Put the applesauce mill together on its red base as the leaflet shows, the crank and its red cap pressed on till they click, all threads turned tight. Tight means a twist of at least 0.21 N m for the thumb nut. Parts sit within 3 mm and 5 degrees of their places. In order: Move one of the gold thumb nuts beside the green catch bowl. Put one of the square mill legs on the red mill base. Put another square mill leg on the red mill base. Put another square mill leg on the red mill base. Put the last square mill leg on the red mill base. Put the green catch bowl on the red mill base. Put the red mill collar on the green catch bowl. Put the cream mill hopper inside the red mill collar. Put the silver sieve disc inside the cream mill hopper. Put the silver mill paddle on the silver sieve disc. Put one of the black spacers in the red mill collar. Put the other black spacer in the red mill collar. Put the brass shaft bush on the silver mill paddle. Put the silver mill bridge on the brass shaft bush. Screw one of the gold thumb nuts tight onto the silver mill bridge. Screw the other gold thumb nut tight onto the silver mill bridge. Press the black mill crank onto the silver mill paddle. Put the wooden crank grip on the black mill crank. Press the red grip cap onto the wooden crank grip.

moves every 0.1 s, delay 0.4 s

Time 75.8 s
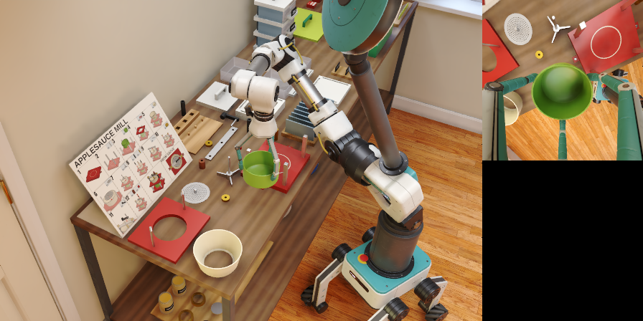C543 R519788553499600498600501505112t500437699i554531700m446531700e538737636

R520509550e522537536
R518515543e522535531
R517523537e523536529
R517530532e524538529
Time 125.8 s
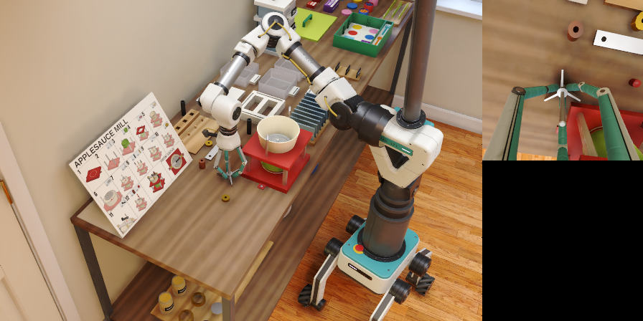C543 R492828581500600500575500566018t500485700i512508700m485509699e532726655

hold
R501485500
R501470500
R498450498
R496437496500499501500
R494429493t500505499m506495498
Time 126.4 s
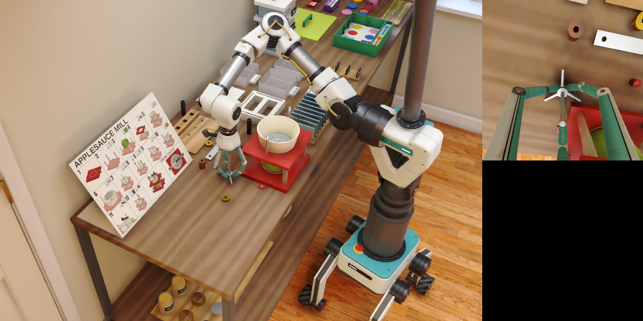C543 R492828581500600500575500566017t500486699i512508699m486509699e532726655

R493427492500498500500t500506498i493495497m507494497
R496425492500498500500t500507498i492495497m508494497
R500425493500497500500
R510426496500497500500i493495497
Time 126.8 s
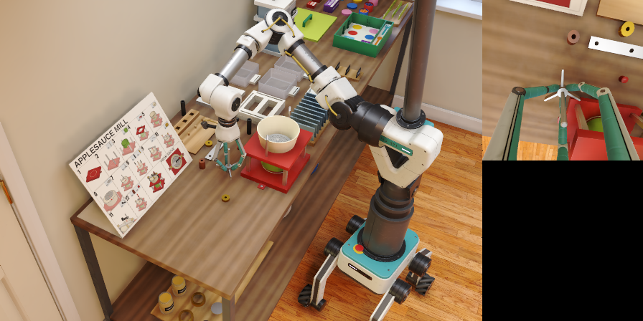C543 R491816580500600500575500566017t500486699i512508700m486509699e535722655

R520429500500497500500
R533436506500497500500e526482506
R545444512500497500500e532487514
R555455518500497500500e536494522
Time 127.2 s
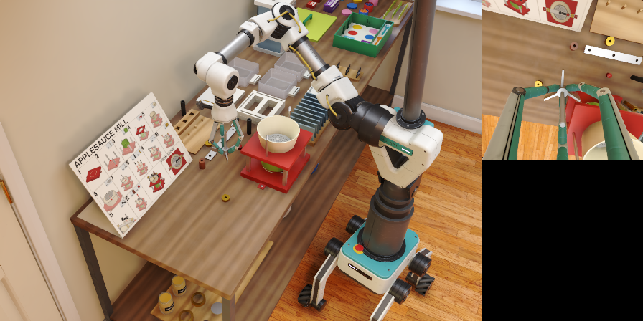C543 R489794578500600500573500568017t500486699i512507699m486508699e539715653

R561466523500497499500e538502528
R565477526500497499500
R567486527500497499500
R564498527
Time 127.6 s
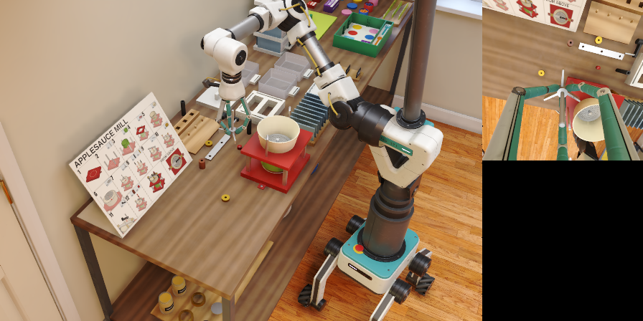C543 R497773579499600500571501570017t500486699i512507699m486508699e547708654

R558510525501497499500
R546527520
R534542514501497499500e512529525
R521552508e504528520
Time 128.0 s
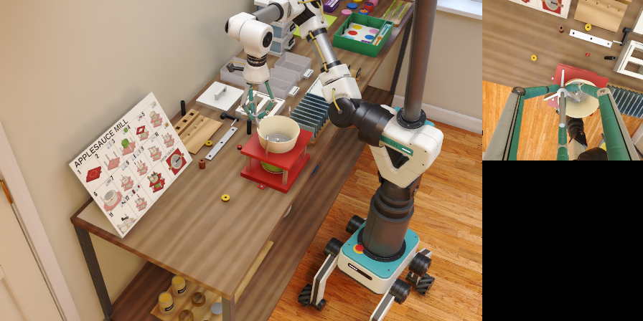C543 R514765585499600500569501572017t500486699i512507699m486508699e561709663

R511556504i494494497e498525515
R506552501e495521511
R503543500e494517508
R503528500e496511505
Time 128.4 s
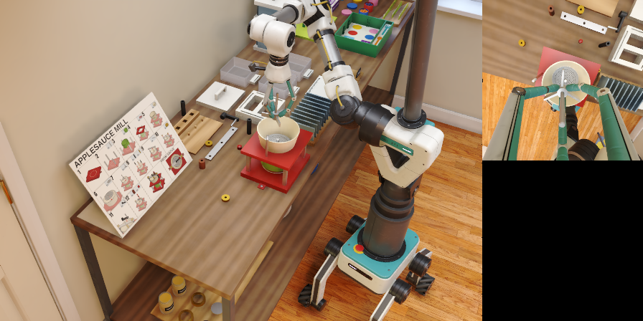C543 R532771593499600500567500575017t500486699i512507699m486508699e569717673

Re498506504
hold
hold
hold
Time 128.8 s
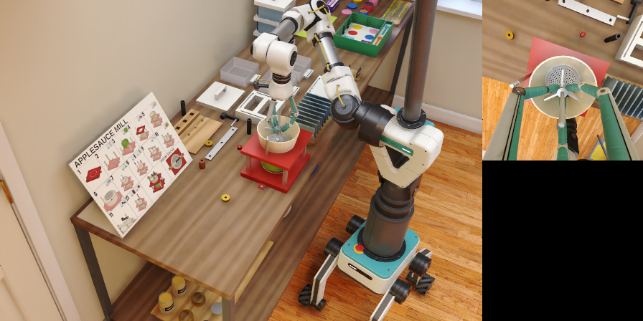C543 R535788595500600500566500575017t500486699i512507699m486508699e569724677

hold
hold
hold
hold
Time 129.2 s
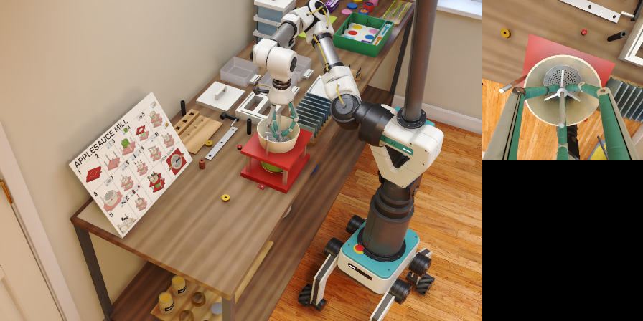C543 R535792595500600500566500575017t500486699i512507699m486508699e568725677

R500502500499500499500
R500506501
R500509501499500499500
R500510501
R501512500
R501513500
hold
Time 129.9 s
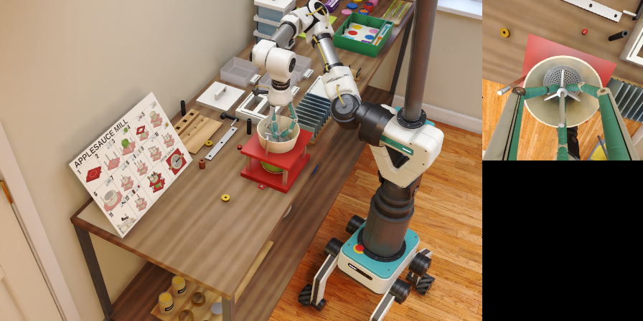C543 R534793595501600500566500575017t500486699i512507699m486508699e568726677

R502504500
hold
hold
hold
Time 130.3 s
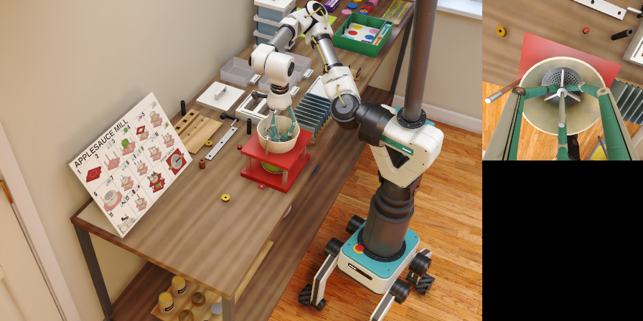C543 R534798595501600499566500575017t500486699i512507699m486508699e568727678

R501499499t500505499i495496498m506496498
Rt500502499i498499499m502499499
Rt500499500i501500500m499500500
Rt500499500i501500500m499501500
Rt500498500i502501500m498501500
Rt500498500i502501500m498501500
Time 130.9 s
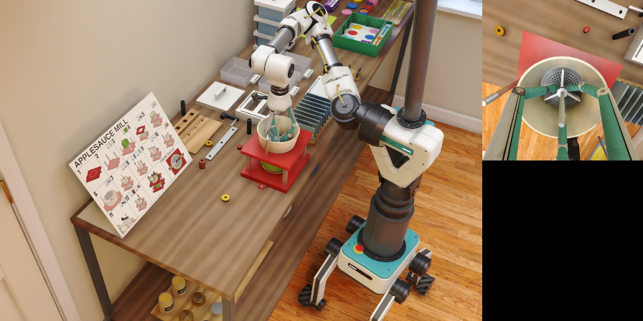C543 R534799595501600499566500575017t500486699i512507699m486508699e568727678

Rt500494500i505503500m495502500
Rt500494500i505503500m496502500
Ri504502500
Rt500498500
R502496500
R502485500
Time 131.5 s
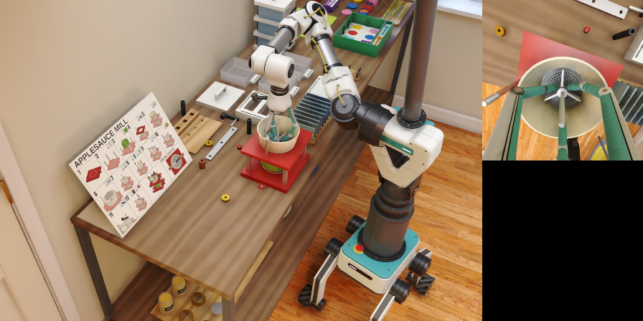C543 R534799595501600499566500575026t500481700i516509699m482510699e567727678

R501471500
R501456500
R501447500
R502446500
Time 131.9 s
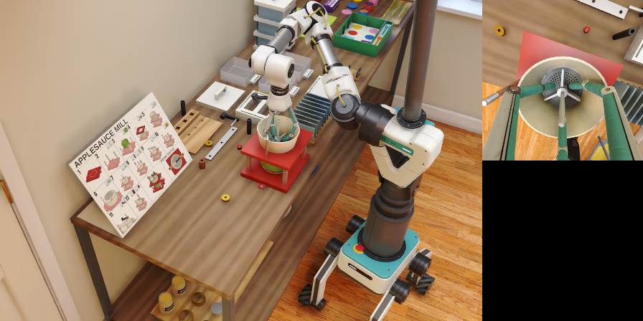C543 R534798595501600499566500575034t500477700i520511699m479512699e567727678

R502450501
R499458507
R495466515
R487478528
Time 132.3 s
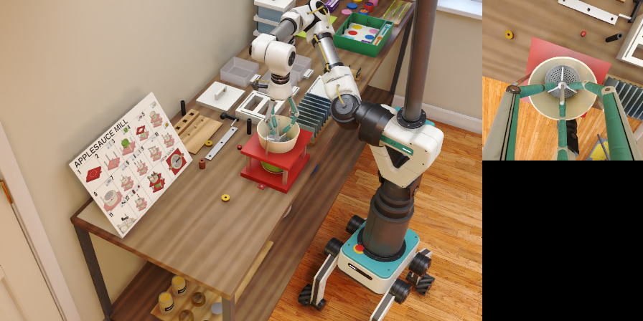C543 R534785595501600499566500575034t500477700i520511699m479512699e569725677

R480491539
R475507548500501501500e513527518
R472521552t500503500i498499500m502499500e516531519
R473532553501501501500t500504499i496498499m504498499
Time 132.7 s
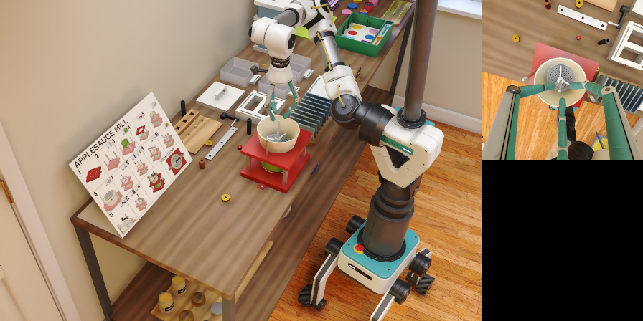C543 R533772598501600499566500575034t500477700i520511699m479512699e571721676

R474539551501501501500t500507498i491495498m509495498
R476544549t500500501i500500501m501500500
R478547548t500498501i503502501
R480549547
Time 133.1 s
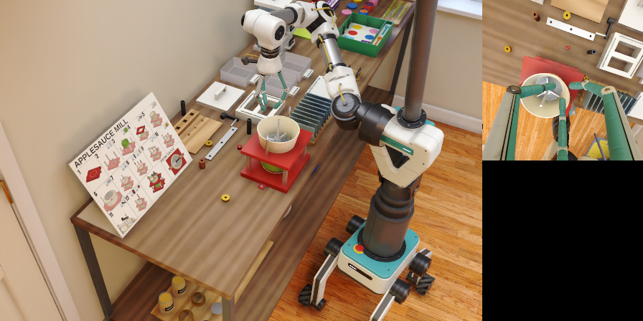C543 R525775612501600498566500575031t500478700i519511699m480511699e575728681

R482551545501501501500
R486549541
R490546536
R494537525
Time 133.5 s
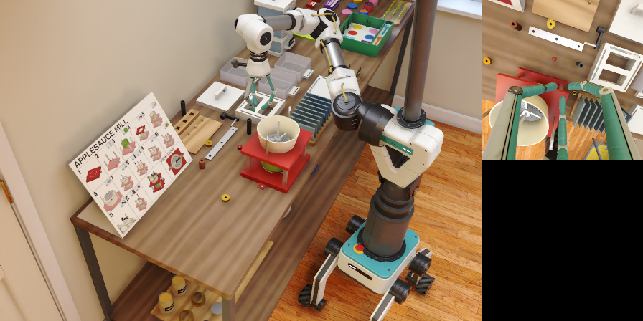C543 R517789628501600499567500574027t500480700i517510699m483510699e581738686

R497528514
R500517506
hold
hold
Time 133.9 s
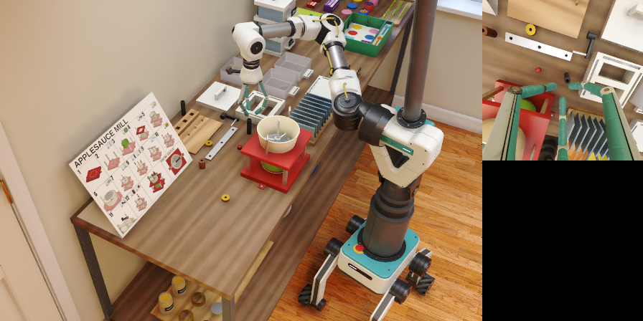C543 R512805641501600499567500574028t500479700i518511699m482510699e586745688

hold
hold
hold
hold
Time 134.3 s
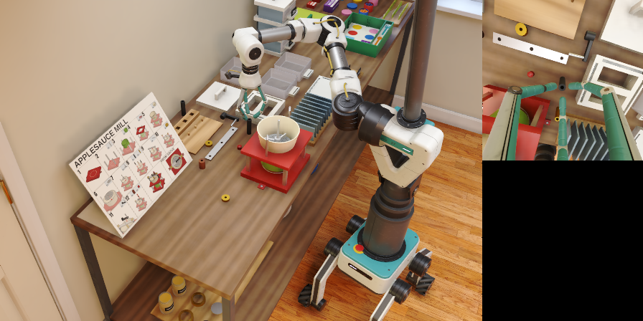C543 R511811643500600500567500574028t500479700i518511699m482510699e588747689

R501505499e496506501
R500511499e496508501
R500515499e496508502
R500515500t500503500i498499500m501499500e497507501
R501511500t500505500i496498500m503498500
Rt500505500i496498500
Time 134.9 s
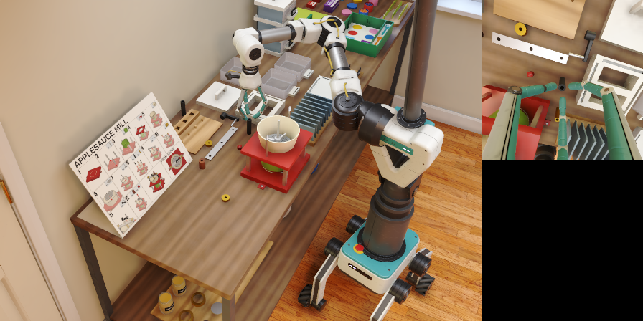C543 R511811643500600500568500574028t500479700i518511699m482510699e588747689

Rt500505500i496497500m503498500
R501500500t500505500i496497500m503498500
Rt500505500i496498500m503498500
Rt500501500i499500500m504498500
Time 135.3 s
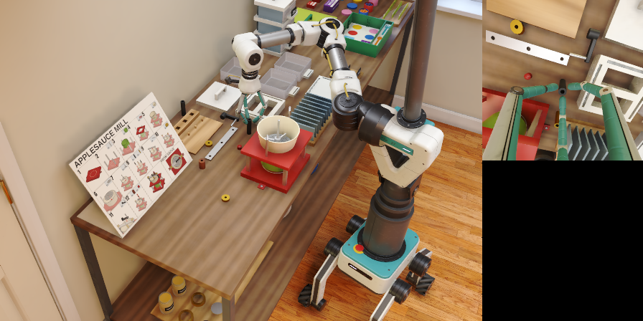C543 R511816643500600500568500574024t500482700i516510699m484509699e588749690

Rt500503499i496498499m503498499
Rt500506498i493495497m506496498
Rt500505498i494496497m504498498
Ri495496498
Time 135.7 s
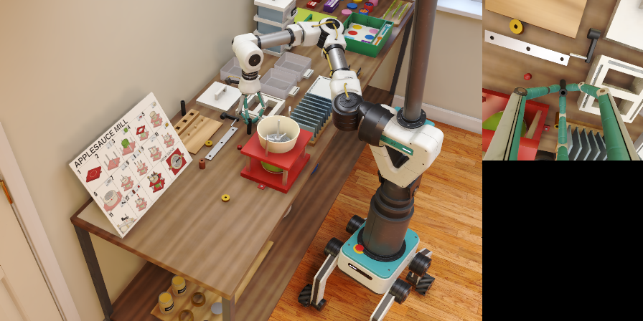C543 R511817643500600500568500574015t500488700i512507700m487508699e588750690

hold
Rt500503499
R502496500
R502486499501499501500
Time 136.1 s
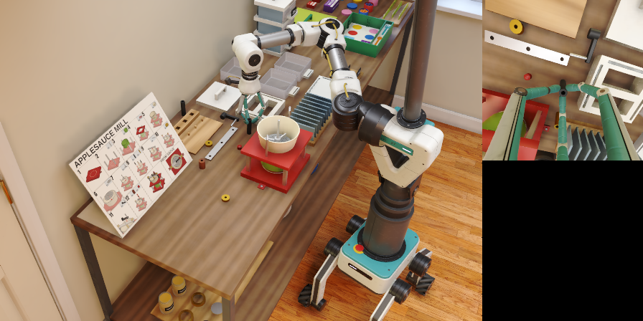C543 R511817643500600500568500574013t500489699i512507699m487507699e588750690

R502472496
R501455488
R500442478500499500500t500504499i494496498m505497499e480484495
R500436470500498500500
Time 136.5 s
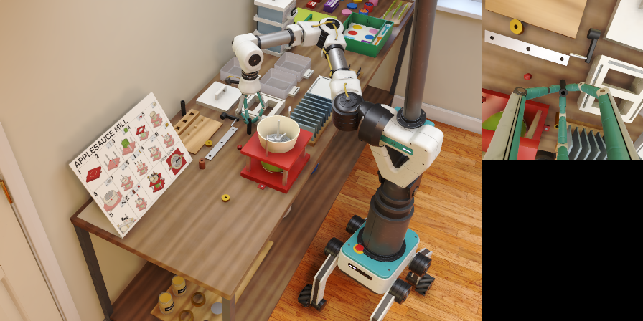C543 R511817643500600500568500574014t500488699i512507699m487507699e588750690

R500434464500497500500
R500434461500496499500i493496498m505497498
R501435458499495499500t500505499m506497498e467467482
R502438455499495500500e472459477
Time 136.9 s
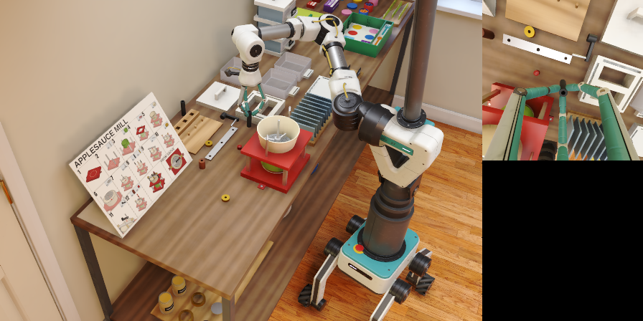C543 R510803639499600500567500575014t500488699i512507699m488507699e586746688

R505442451499495500500t500505498e473459475
R509447445500494500500e471462474
R512453441500494500500e470466472
R516460438499493500500e472467470
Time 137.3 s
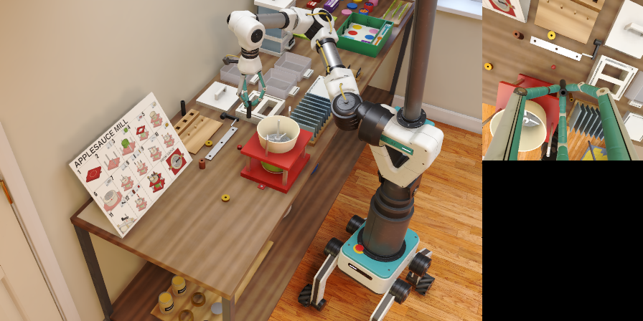C543 R510783627500600500563500577013t500488700i512507699m488507699e575737685

R519466435499493500500
R523473432499493500500
R525480431499493499500
R525487435499494499500e479473467
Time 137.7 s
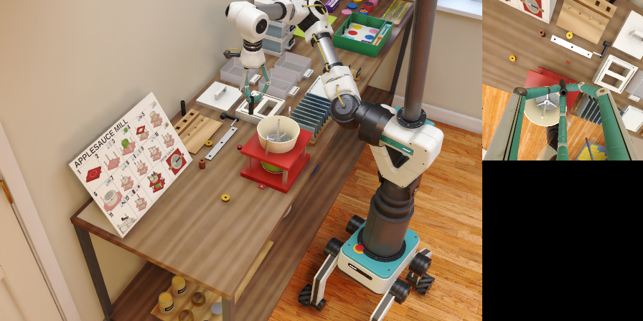C543 R512766610500600501558500581013t500489699i512507700m488507699e567724676

R524493443e482478470
R518501460499497500500
R511507477
R506508491
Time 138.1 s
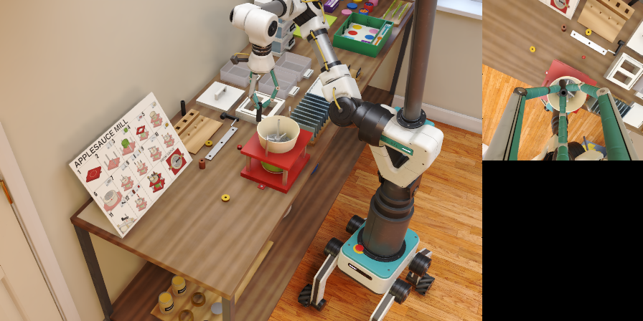C543 R518758588500600501552499585013t500489699i512507700m488507699e560712665

hold
R502502500499500500500
hold
hold
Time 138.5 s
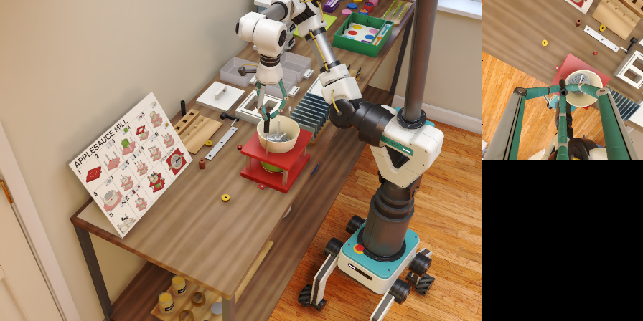C543 R523758576500600501549499587013t500489699i512507700m488507699e556705657

hold
hold
hold
hold
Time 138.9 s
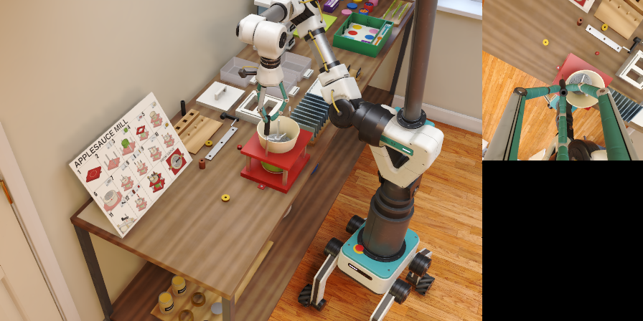C543 R523760575500600500549500587013t500489699i512507700m488507699e556706657

R502500498502500499500
R503503497505500498500
R503505497505500498500t500503499i492496497m506496497
R503506498
R502506500
R502506500
hold
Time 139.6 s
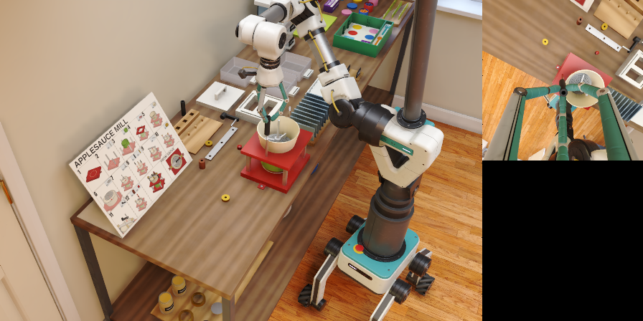C543 R524760575501600501549498587013t500489699i512507700m488507699e555705656

hold
Rt500504499i493496498m506498499
hold
hold
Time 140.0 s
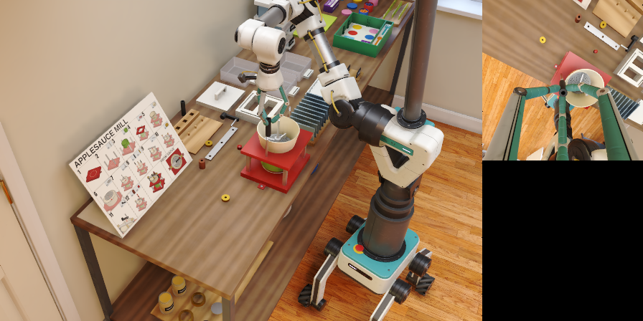C543 R524762575502600504549495587013t500488699i511507699m488507698e555704654

R501496501499500501500
R502491502497500502500
R502490502
hold
Ri493495497m506498498
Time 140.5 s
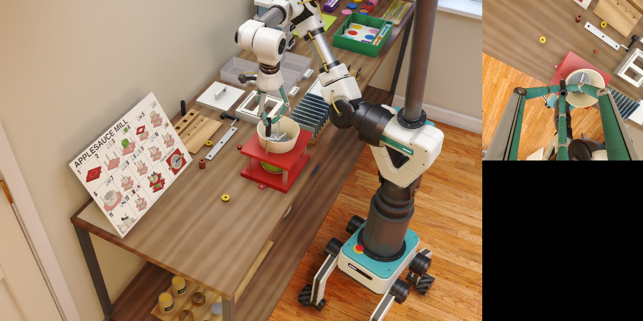C543 R524762575502600504549495587013t500489699i511507699m488507699e554704654

hold
hold
hold
hold
